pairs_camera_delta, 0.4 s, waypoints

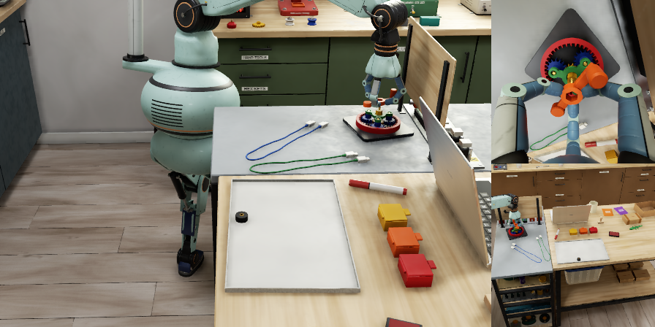R 375 -165 1673, 0 88 48, 49 41 -77, 26, tips 0 -24 132, 18 11 132, -15 9 132. Base. Camera 1621, 0 -88 -48

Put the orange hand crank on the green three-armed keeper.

position x=+4 y=+10 z=+13 rotation rx=+0.5 ry=-0.1 rz=+0.2 grip=-15 thumb thumb_x=+0 thumb_y=+6 thumb_z=-4 index index_x=-6 index_y=-7 index_z=-5 middle middle_x=+3 middle_y=-2 middle_z=-1 | base forward=+0 left=+0 turn_left=+0.0
